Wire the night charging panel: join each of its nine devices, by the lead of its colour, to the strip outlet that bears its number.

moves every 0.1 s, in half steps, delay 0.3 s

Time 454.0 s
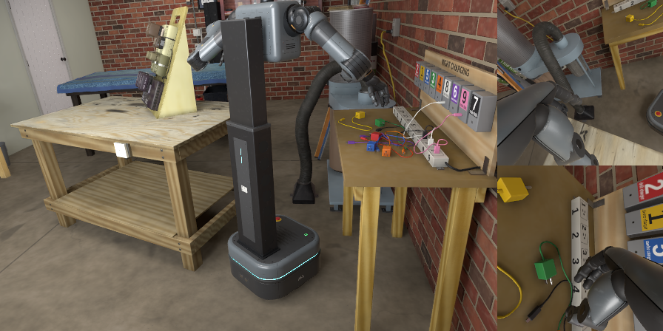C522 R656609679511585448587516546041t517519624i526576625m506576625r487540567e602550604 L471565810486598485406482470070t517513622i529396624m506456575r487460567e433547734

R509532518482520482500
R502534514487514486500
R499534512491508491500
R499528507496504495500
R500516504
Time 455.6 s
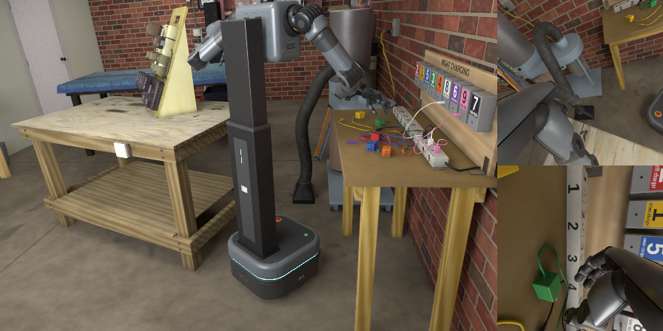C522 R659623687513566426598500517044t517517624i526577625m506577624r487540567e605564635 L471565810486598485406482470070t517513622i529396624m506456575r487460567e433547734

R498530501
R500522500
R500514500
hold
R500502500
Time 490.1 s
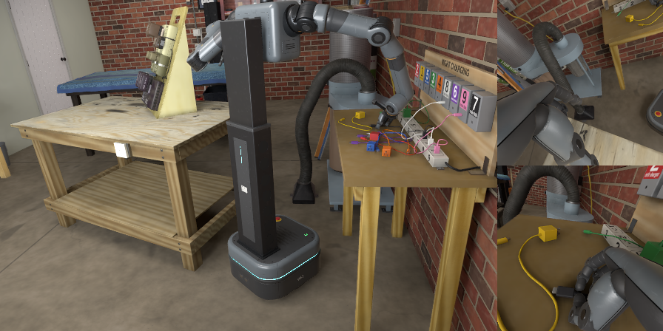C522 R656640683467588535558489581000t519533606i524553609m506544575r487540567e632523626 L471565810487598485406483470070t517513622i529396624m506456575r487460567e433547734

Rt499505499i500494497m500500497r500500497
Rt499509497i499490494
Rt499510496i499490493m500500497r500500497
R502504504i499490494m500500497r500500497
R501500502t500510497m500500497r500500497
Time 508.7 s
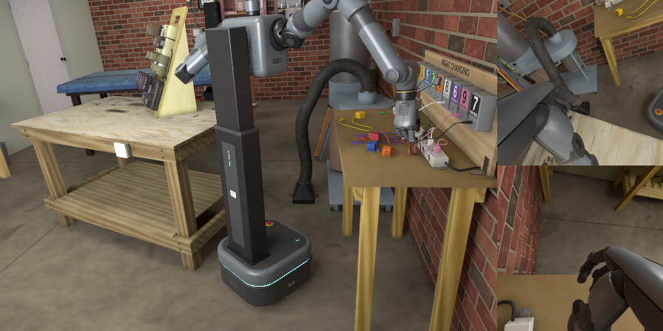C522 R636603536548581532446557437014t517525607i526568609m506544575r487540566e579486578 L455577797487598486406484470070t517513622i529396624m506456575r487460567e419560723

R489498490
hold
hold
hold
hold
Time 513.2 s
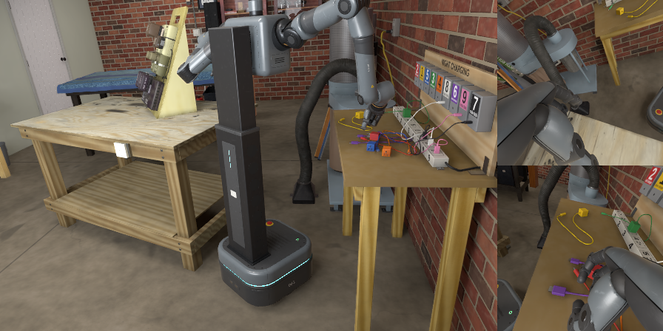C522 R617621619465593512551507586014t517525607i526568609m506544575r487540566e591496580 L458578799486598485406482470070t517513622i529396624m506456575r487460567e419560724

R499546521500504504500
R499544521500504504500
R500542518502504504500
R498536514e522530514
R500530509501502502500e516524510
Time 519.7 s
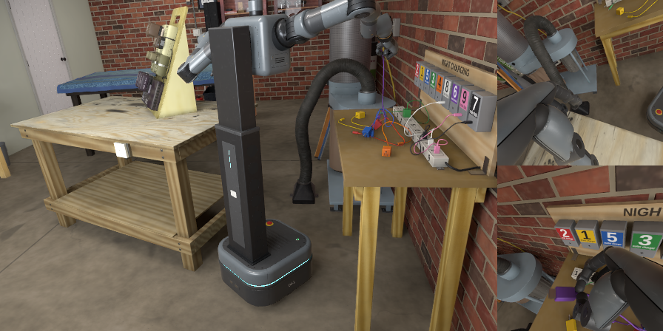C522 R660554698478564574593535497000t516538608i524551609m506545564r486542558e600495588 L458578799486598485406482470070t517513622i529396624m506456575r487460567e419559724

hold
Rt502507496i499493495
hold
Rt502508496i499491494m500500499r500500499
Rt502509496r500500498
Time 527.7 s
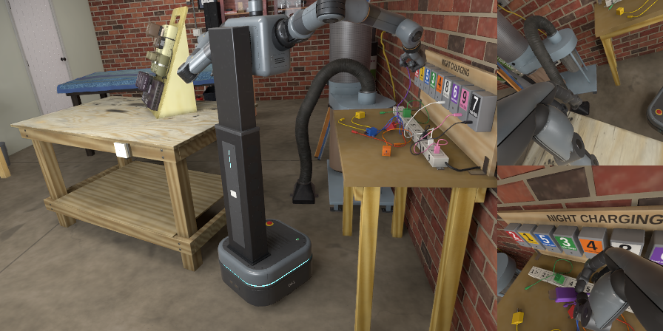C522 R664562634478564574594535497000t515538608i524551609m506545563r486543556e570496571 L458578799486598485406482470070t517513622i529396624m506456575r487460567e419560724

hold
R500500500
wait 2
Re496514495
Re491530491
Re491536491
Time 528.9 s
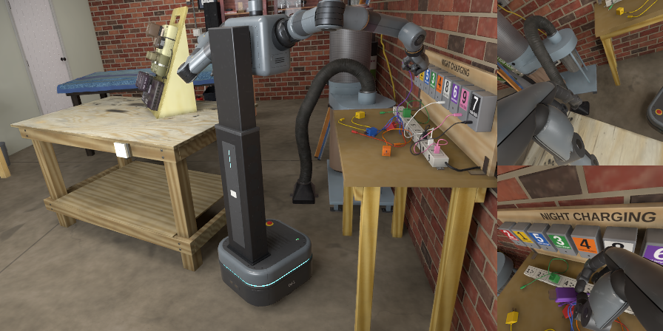C522 R665563632478564573594535497000t515538608i524551609m506545563r486543556e568504570 L458578799486598485406482470070t517513622i529396624m506456575r487460567e419560724

hold
hold
R498502501496500500500
R496508500488502499500e504478503
R493514499478504495500e500462504
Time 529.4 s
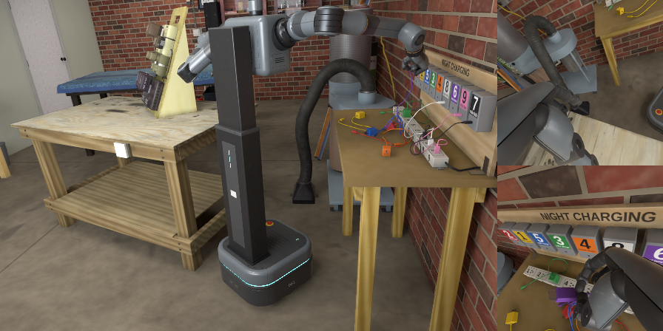C522 R665563632478564573594535497000t515538608i524551609m506545563r486543556e568507569 L458578799486598485406482470070t517513622i529396624m506456575r487460567e419559724

R489518501470504492500e498458505
R487524504458504491500e501460506
R484532503448506489500e506466508
R480538505443506488500t503506497i500493495e516474510
R480540505440506487500e530484512
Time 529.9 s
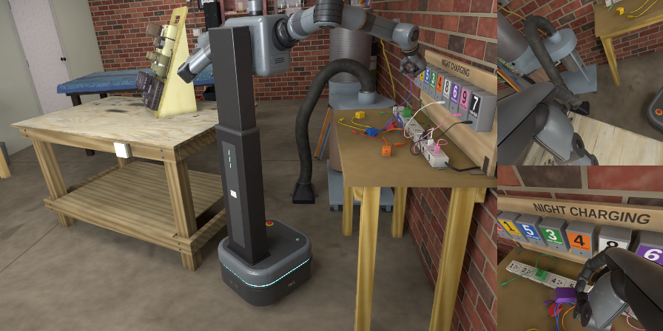C522 R663568631483578560595530488000t515538608i524551609m506545563r486543556e567501570 L458577799486598485406482470070t517513622i529396624m506456575r487460567e419560724

R482540504440506487500t503508496i499492494
R484542503440508487500t503509496i499491494
R486544502440508487500t503510495i499490493
R487544504439506485500t503511494i499489492
R484544503439506485500t504512493i499488491
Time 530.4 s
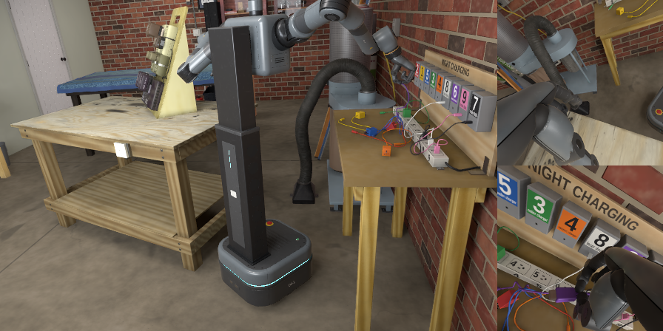C522 R659579630495599511596508472000t515538608i524551609m506545563r486543556e574494573 L458578799486598485406482470070t517513622i529396624m506456575r487460567e419559724

R483546502440508487500
R487546500440508487500
R491544500441508488500
R502540499446506489500
R516534497451506490500e561550586
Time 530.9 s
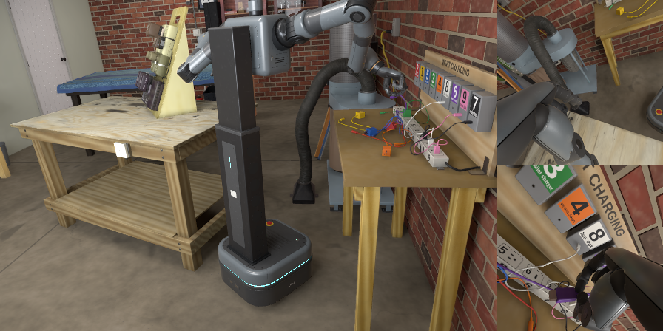C522 R655591629507590457592477469000t515538607i524550609m506545563r486543556e599498586 L458578799486598485406482470070t517513622i529396624m506456575r487460567e419559724

R531526491456506492500t503510495i499489493e545544574
R544516490463504491500t504512494i499488492e531540565
R553512490470504492500t503508496i499491494
R559508489475502494500t503506497i500494495
R553506490479502497500i500493495
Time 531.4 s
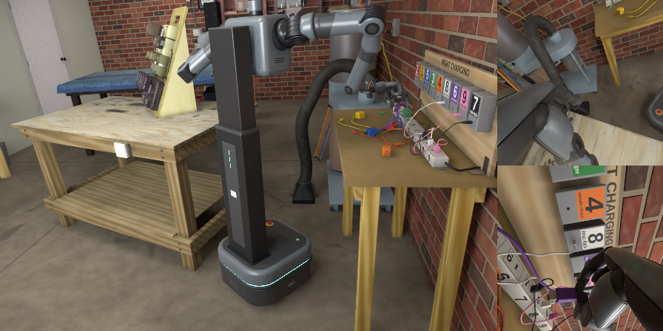C522 R659599626511560420587456479000t515538607i524550609m506545563r486543556e618512609 L458578799486598485406482470070t517513622i529396624m506456575r487460567e419560724

R542504491483502497500t503508496i499492494
R528502493489500496500t503507497i500493495
R518500496492500497500t503506498i500493496
hold
R502500499t503506497
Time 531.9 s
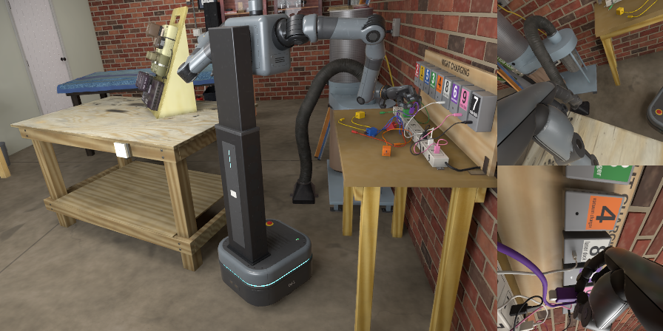C522 R673600623511540409585448487000t515538607i524550609m506545563r486543556e622521621 L458578799486598485406482470070t517513622i529396624m506456575r487460567e419559723

hold
hold
R497494504507498501500
R493488508512498503500
R487476515522500505500
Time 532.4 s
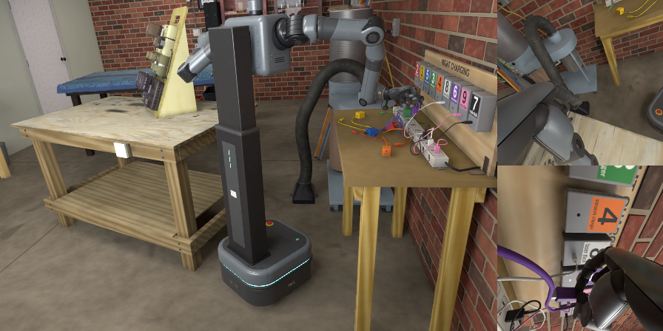C522 R674600623511539408584448488000t515538608i524550610m506545563r486543556e622522622 L458578799486598485406482470070t517513622i529396624m506456575r487460567e419559723

R484466521533502508500
R479452530545502510500t503507497
R474442533554500511500t503508496i499492494
R474434533560500513500t503510495i499491493
R475432532562500512500t503511494i499490492
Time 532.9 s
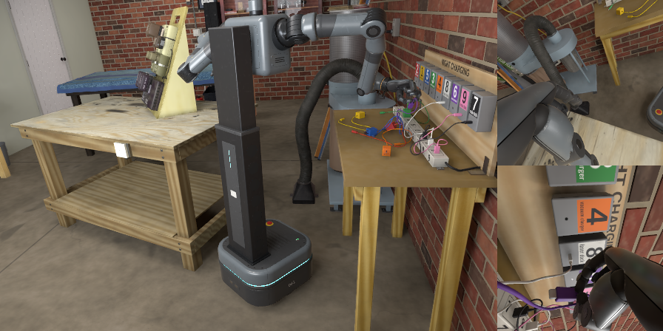C522 R671595627509557419587455478000t515538608i524550610m506545563r486543556e621514615 L458578799486598485406482470070t517513622i529396624m506456575r487460567e419559723

R479428530562500512500t503512494i499488492
R484426526562500514500t504513493i499487491
R486424522562500514500
R487424520562500512500
R489424519562500512500e418498444
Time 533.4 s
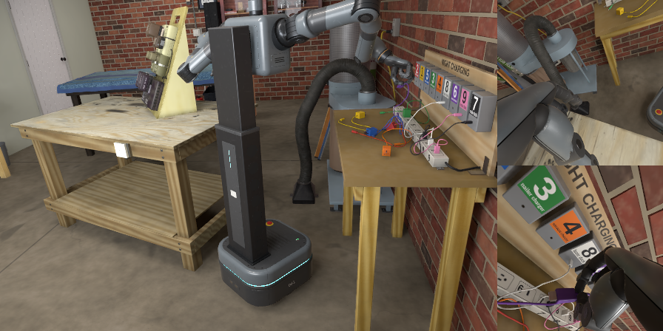C522 R664578638501593462591484461000t515538608i524550610m506545563r486543556e606498593 L458578799486598485406482470070t517513622i529396624m506456575r487460567e419559723

R488426517561500515500
R488430517558500514500t504511495i499489492
R490434516553500512500t505511494i499488491
R491440513543500510500t504510495i499489492
R490446511532500507500t505511494i499488490
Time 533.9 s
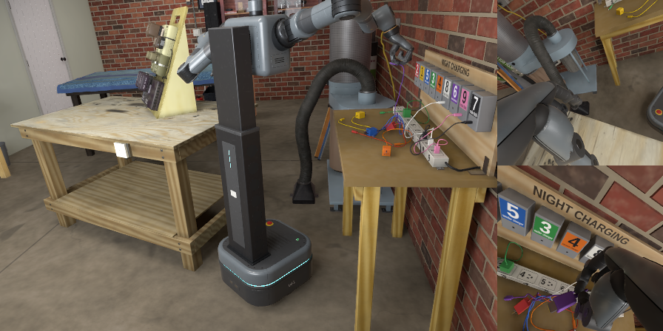C522 R660558645488597519591518462000t514540607i524549610m506545563r486543556e584495577 L458578799486598485406482470070t517513622i529396624m506456575r487460567e419560724

R490454507522502505500t504508496i499491493
R491460504512500503500t504507497i500492494e490514494
R490466503505500502500t504508496i499491493
R492468502504500503500t504509496i499490493
R494474501t504510495i499489492
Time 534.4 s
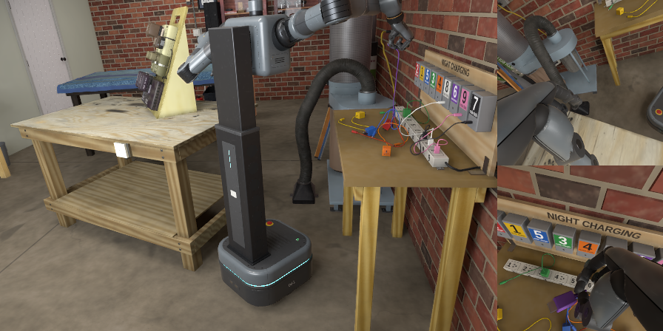C522 R657542649482585549589536471000t514540607i524549610m506545563r486543556e574499572 L458578799486598485406482470070t517513622i529396624m506456575r487460567e419560724

R494478501503500501500t505512494i499488490
R496484500
R496490502i499487490
R498494501
R500498500
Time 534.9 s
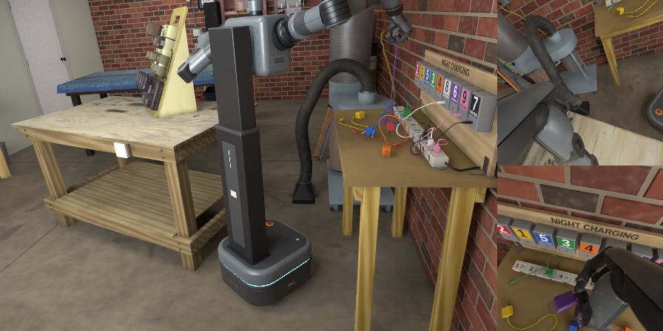C522 R655535649481584551588538472000t514540607i524549610m506545563r486543556e573500572 L458578799486598485406482470070t517513622i529396624m506456575r487460567e419560724

hold
hold
hold
hold
hold
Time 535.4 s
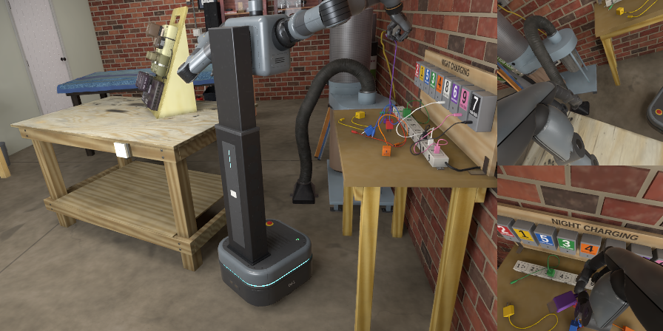C522 R655535650480584551588538472000t514540607i524549610m506545563r486543556e573500572 L458578799486598485406482470070t517513622i529396624m506456575r487460567e419560724

hold
hold
hold
hold
hold
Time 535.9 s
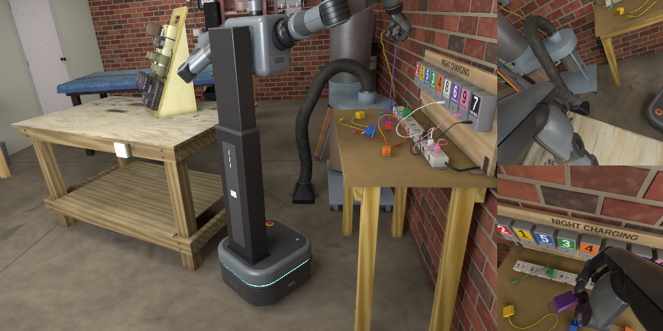C522 R655535650480584551588538472000t514540607i524549610m506545563r486543556e573500572 L458578799486598485406482470070t517513622i529396624m506456575r487460567e419560724

hold
hold
R498500496
R496500491
R494500483499500498500
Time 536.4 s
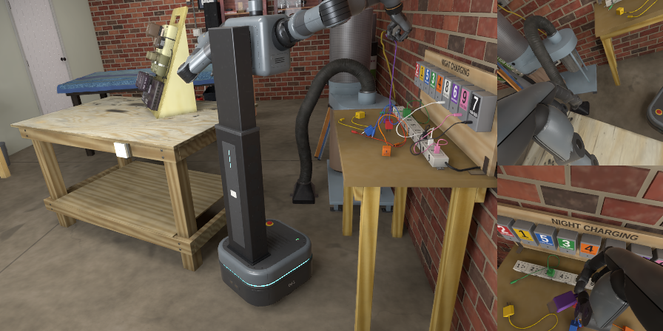C522 R655535650480584551588538472000t514540607i524549610m506545563r486543556e573500572 L458578799486598485406482470070t517513622i529396624m506456575r487460567e419560724

R492500475
R490502469
R488504466497502499500
R488506466
R491510471497500499500
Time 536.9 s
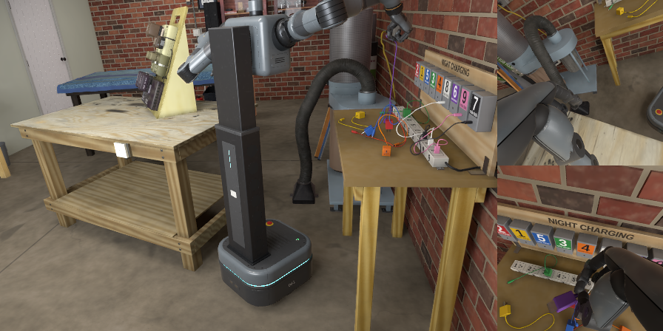C522 R653535645481584551589537472000t514540607i524549610m506545563r486543556e570501570 L458578799486598485406482470070t517513622i529396624m506456575r487460567e419560724

R494516483e488512497
R497522495497500499500
R502526508
R503528521496502497500
R506530535
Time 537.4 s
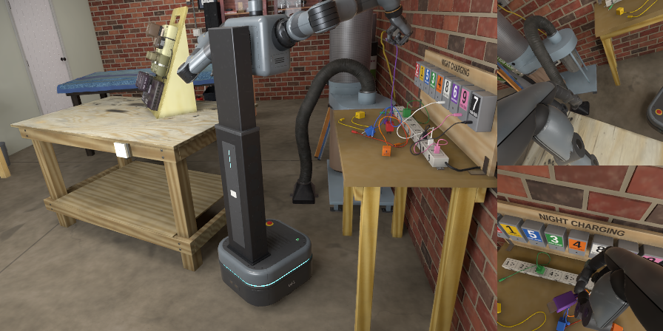C522 R651538638482585550589536471000t514540607i524549610m506545563r486543556e563503569 L458578799486598485406482470070t517513622i529396624m506456575r487460567e419560724

R508530545496502497500
R508532549496502495500
R510534553496502495500t504509496i499490493
R511536555496502495500t504505498i500493495
R511536555496502495500
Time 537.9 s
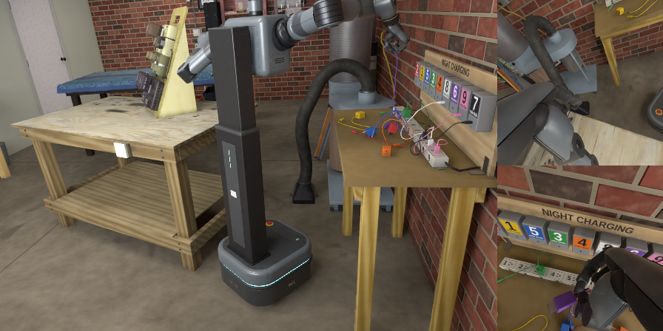C522 R652546646485587547589533468000t514540607i524549610m506545563r486543556e567501570 L458578799486598485406482470070t517513622i529396624m506456575r487460567e419560724

R511540555496502495500
R512544557496502495500
R513548558496502495500t504506497
R514552560496504495500
R514554560495504494500t504508496i499491493
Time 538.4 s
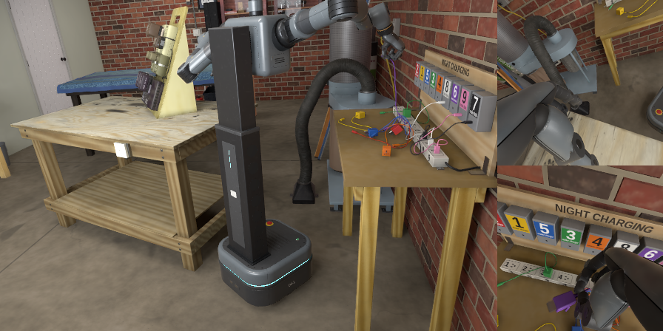C522 R656557661489590543590528465000t514540607i524549610m506545563r486543556e581496575 L458578799486598485406482470070t517513622i529396624m506456575r487460567e419560724

R513554558495502494500t504509496
R513554558493502495500t504510495i499489492
R514554557493502495500t504511494i499488490e564506563
R513556554496502495500t505512494i499487490e555508564
R513558549496502495500e549514561
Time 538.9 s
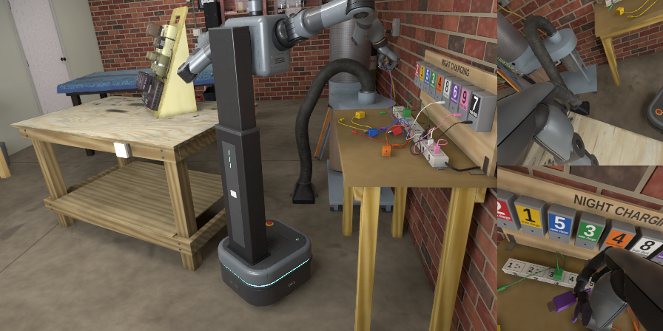C522 R659571677494592539590522462000t514540607i524549610m506545563r486543556e599495588 L458578799486598485406482470070t517513622i529396624m506456575r487460567e419560724

R512560543495504494500e545520561
R511562537495504494500e539524559
R509564533496502495500e533528555
R509566529496502495500e529528555
R509566527496502495500e525534552
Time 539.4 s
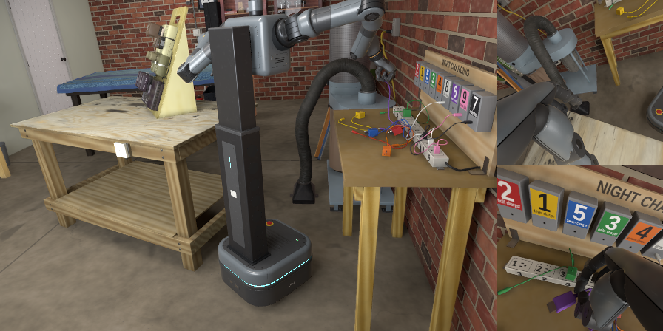C522 R663587691499594534590515458000t515540607i524549610m506545563r486543556e614498605 L458578799486598485406482470070t517513622i529396624m506456575r487460567e419559724

R509566527496502495500e523538556
R509564529496502495500
R509564529495502494500
R509562527496502495500
R508560525496502497500
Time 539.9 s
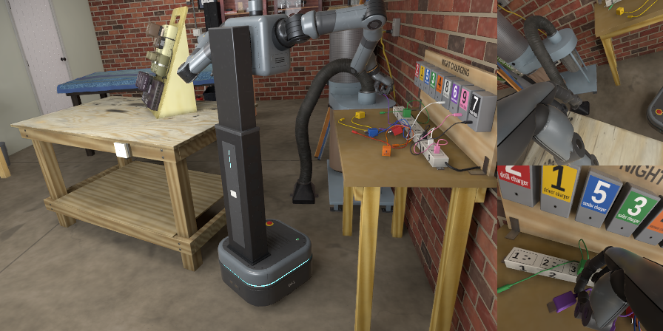C522 R666605699504596529589510456000t515540607i524549610m506545563r486543556e622507620 L458578799486598485406482470070t517513622i529396624m506456575r487460567e419560724

R506556522496502497500
R504552518498500496500e501534539
R504546513t504510495i499489491
R503542512499500498500t504509495i499490492
R503534510t504505498i500493495
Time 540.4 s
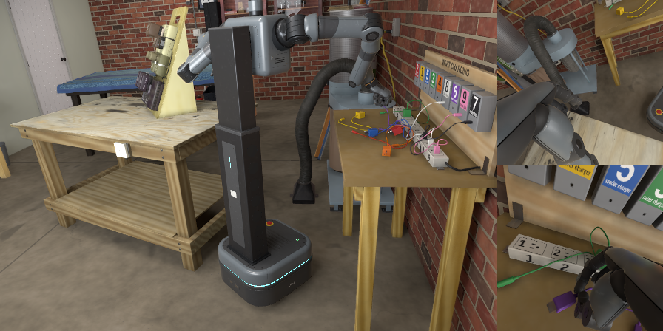C522 R668622705507596525589505454000t515540607i524549610m506545563r486543556e624519634 L458578799486598485406482470070t517513622i529396624m506456575r487460567e419560724

R502526508
R501518506
R500512504
hold
hold
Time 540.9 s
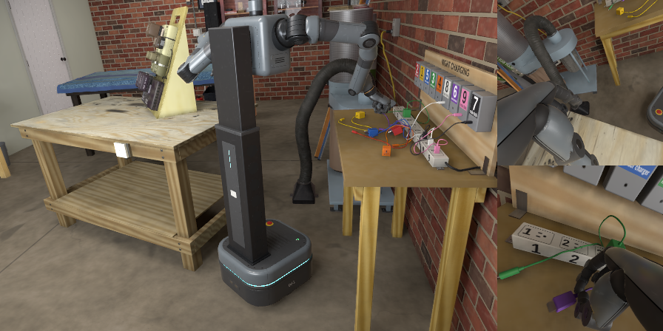C522 R669632708508597525589504454000t515540607i524549610m506545563r486543556e624526641 L458578799486598485406482470070t517513622i529396624m506456575r487460567e419560724

hold
hold
R500504500
R500508500
R500514500
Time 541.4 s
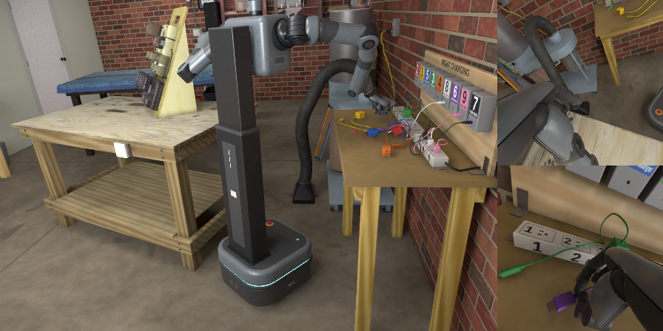C522 R669633709508597525589504454000t515540607i524549610m506545563r486543556e624528641 L458578799486598485406482470070t517513622i529396624m506456575r487460567e419560724

R500518500
R500522500e496524500
R500520500e495526498
R499516498
R500510500
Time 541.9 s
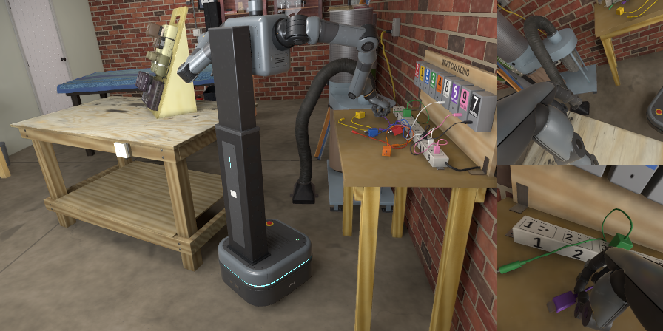C522 R669636709508597525589504454000t515540607i524549610m506545563r486543556e623530642 L458578799486598485406482470070t517513622i529396624m506456575r487460567e419560724

R500506500
hold
hold
hold
Rt503500499i500500497m500499503r500499503
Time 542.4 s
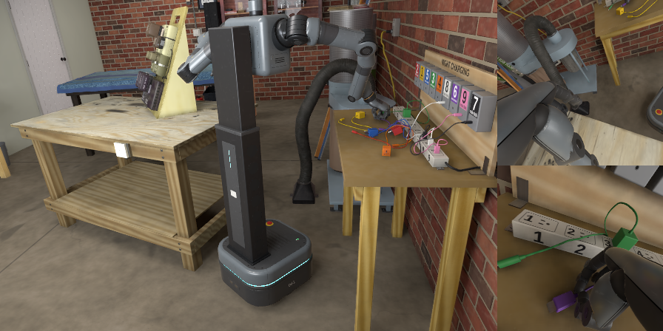C522 R669639709508597525589504454000t515540607i524549610m506545563r486543556e622534642 L458578799486598485406482470070t517513622i529396624m506456575r487460567e419560724

Rt502490501i501513499m500498507r500499505
Rt502482502i502521499m500501508r500497507
Rt502482501i502521501m500500509r500498507
Ri501512500r500500506
Rr500500504
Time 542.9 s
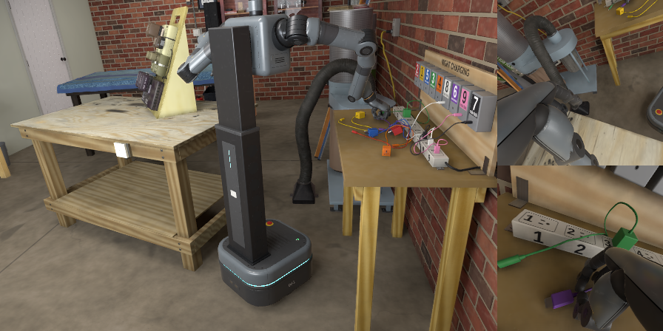C522 R669639709508597525589504454000t516536608i525556608m506543568r487542560e622534642 L458578799486598485406482470070t517513622i529396624m506456575r487460567e419560724

Rt500499499
hold
hold
hold
hold
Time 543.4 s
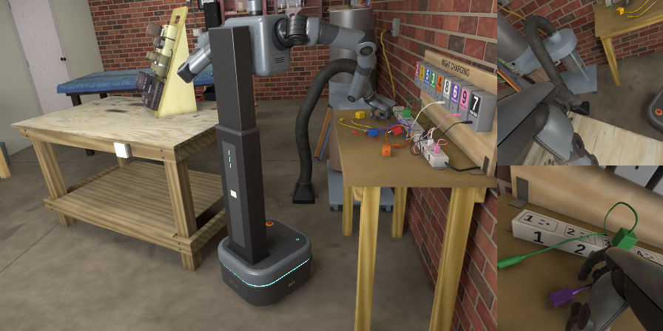C522 R669639709508597525589504454020t518521608i526572609m506544575r487540567e622534642 L458578799486598485406482470070t517513622i529396624m506456575r487460567e419560724

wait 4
R500492500
R500484500
R500476500
R500470500
R500472500
R500480500
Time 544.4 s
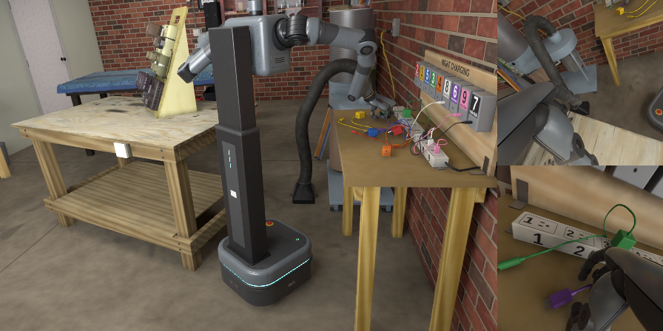C522 R669638709508597525589504454020t518521607i526572609m506544575r487540567e623533642 L458578799486598485406482470070t517513622i529396624m506456575r487460567e419560724

R500490500
hold
hold
R500496500
R500488500
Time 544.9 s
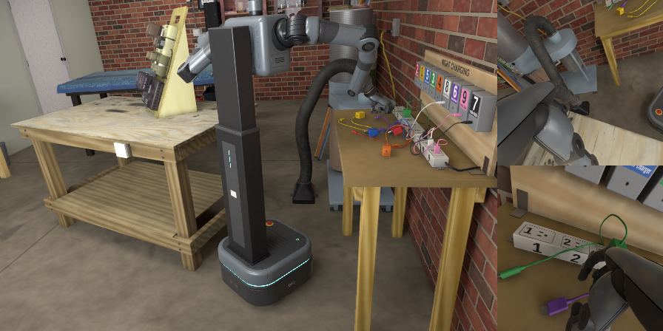C522 R669632709508597525589504454020t518521607i526572609m506544575r487540567e623529639 L458578799486598485406482470070t517513622i529396624m506456575r487460567e419560724

R500478500
R500470500
R495460498e505468491
R487452495e505462487
R475442494
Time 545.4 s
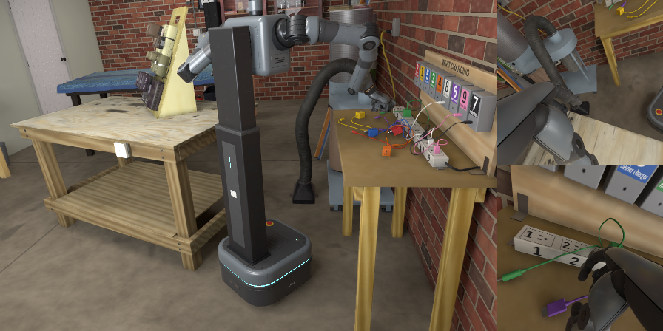C522 R669628709508596525589504454020t518521607i526572609m506544575r487540567e624528638 L458578799486598485406482470070t517513622i529396624m506456575r487460567e419560724

R465438492
R455438490
R450440489
R455448490
R463460491
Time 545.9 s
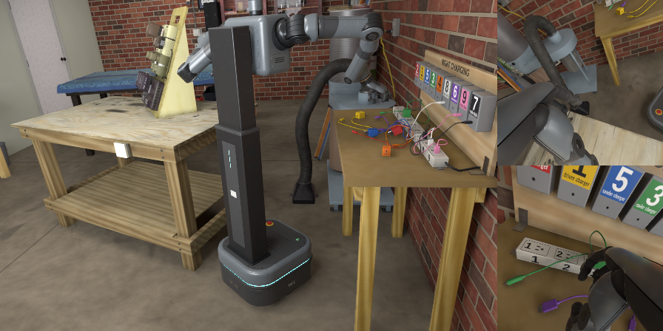C522 R663614707508596525589504454020t518521607i526572609m506544575r487540567e624518633 L458578799486598485406482470070t517513622i529396624m506456575r487460567e419559724

R472474493
R483484497
R493492499500502500500e500490500
hold
hold
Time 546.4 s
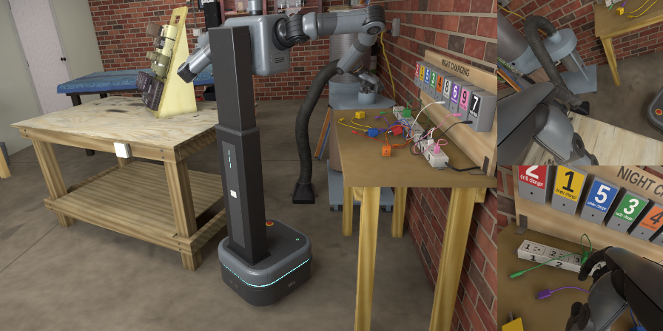C522 R652602705508596525589504455020t518521607i526572609m506544575r487540567e623511625 L458578799486598485406482470070t517513622i529396624m506456575r487460567e419559724

hold
Rt500498504i500504506m500500504
Rt499489512i501514514m500505522
Rt499476516i502526515m500528543
Rt500472511i502528508m500552544
Rt500477503m500556527
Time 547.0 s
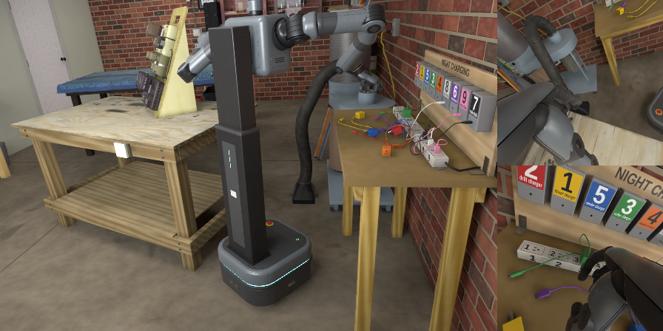C522 R652602705509596525589504454021t517521608i526573610m506544576r487540567e623511625 L458578799486598485406482470070t517513622i529396624m506456575r487460567e419559723

Ri501508498m500537507
Rt500495498m500519499
Rm500507499
Rt500502500i500499500m500496500
Rt500508502i499494500m500488501
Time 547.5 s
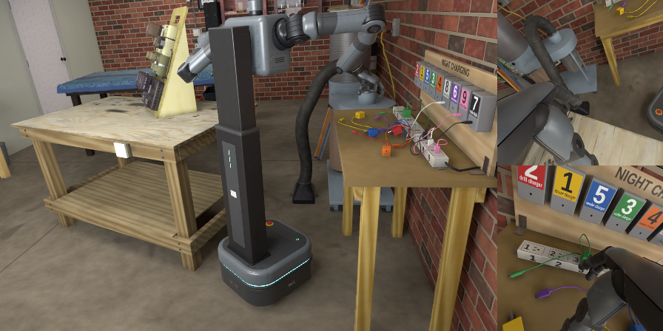C522 R652602705509596525589504454096t517489623i529605624m506600625r487540567e623511625 L458578799486598485406482470070t517513622i529396624m506456575r487460567e419559724

Rt500513502i499490500m500487501
Rt500517501i499491499m500488500
Ri499492499m500488500
Rt500511500i499490500m500488500
Ri499488500m500488500
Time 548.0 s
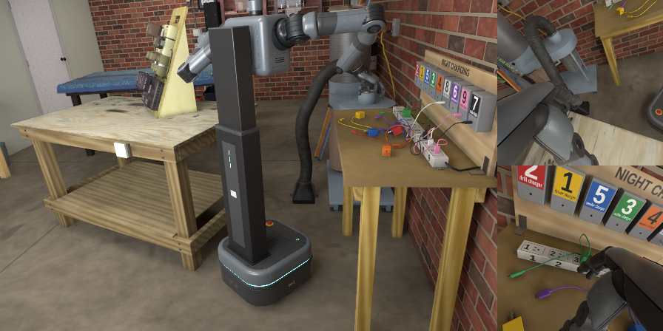C522 R652602705509596525589504454084t517495623i528595626m506596625r487540567e623511625 L458578799486598485406482470070t517513622i529396624m506456575r487460567e419559724

Rt500506500i499490500m500495500
Rt500504500i500496500m500496500
Rt500503500i500498500
Rt500504500i500499500
Ri500497500m500498500r500500499
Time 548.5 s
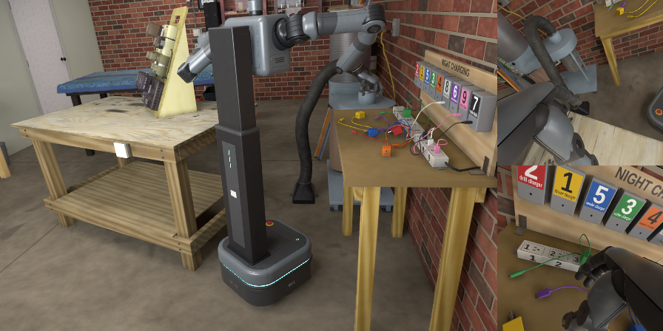C522 R652602705509596525589504454052t517511624i527580625m506579625r487540567e623511625 L458578799486598485406482470070t517513622i529396624m506456575r487460567e419559724

Rt501513498i499492499m500493498r500500498
Rt500502500i500498500m500499500r500501500
Rt500499500i500502500m500502500r500500501
Rr500500501
Rm500502500
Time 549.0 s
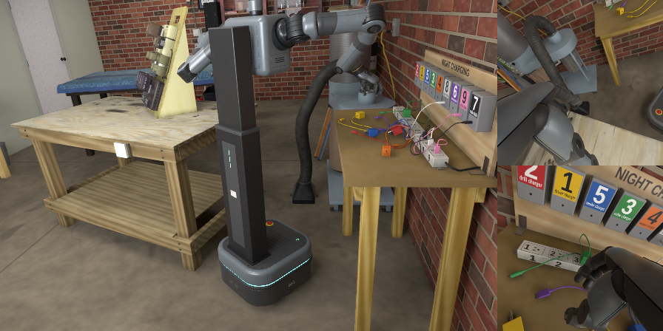C522 R652602705509596525589504454035t517522623i526573624m506573624r487540566e623511625 L458578799486598485406482470070t517513622i529396624m506456575r487460567e419559724

B500500499
B500500494
B500500484
B500500471
R501500497 B500500459
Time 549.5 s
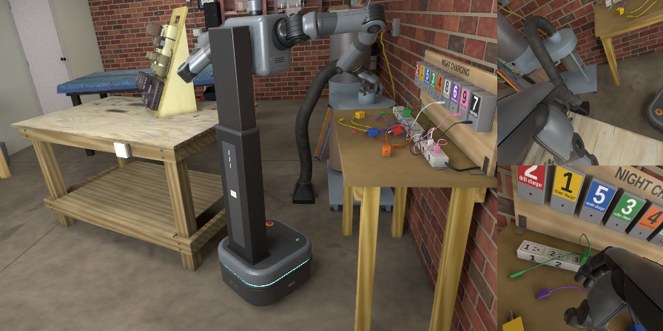C522 R652602704509596525588504454044t517517623i526577625m506577624r487540567e623511625 L458578799486598485406482471070t517513622i529396624m506456575r487460567e419559724

L504498498 B500500450
R503502496 B500500442
R501500497 L502500499 B500500435
R499500498 B500500428
B500500424
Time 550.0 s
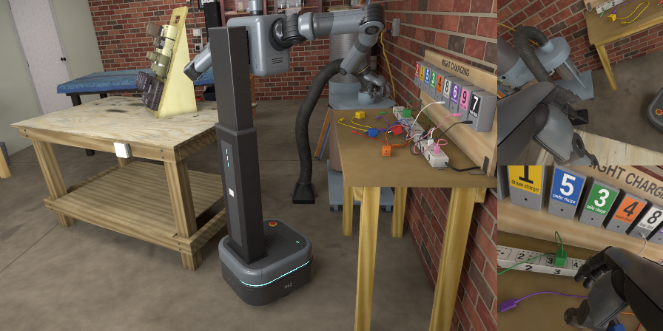C522 R655602684512597523581504442044t517517623i526577625m506577624r487540567e618511612 L476577804485598487403482483070t517513622i529396624m506456575r487460567e426559733

R499500498 L502500499 B500500422
B500500421
B500500422
B500500424
B500500429
